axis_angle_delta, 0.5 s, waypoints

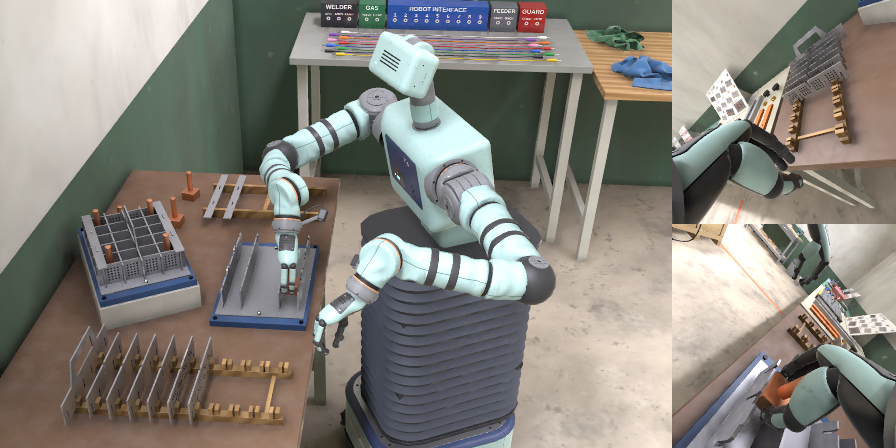R 474 195 67, 0 0 -100, 41 91 0, 32, tips 12 16 104, 17 61 105, 3 61 105. L 478 471 114, 9 1 -100, -96 -25 -9, 14, tips 12 -26 105, 17 -52 106, 4 -53 106. Base. Camera 864 1588 1105, -29 -80 -52, -94 33 0

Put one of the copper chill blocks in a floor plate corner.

right position: 0.0 0.0 -2.8; rotation: -0.41 -0.91 0.00 0.5; gripper: 1.7; thumb: 0.1 2.0 -0.5; index: 0.0 -1.3 -0.3; middle: 0.0 -0.7 -0.2
left position: 0.0 0.0 0.0; gripper: 1.4; thumb: 0.0 0.0 0.0; middle: 0.0 0.0 0.0
base: 0.0 0.0 0.0
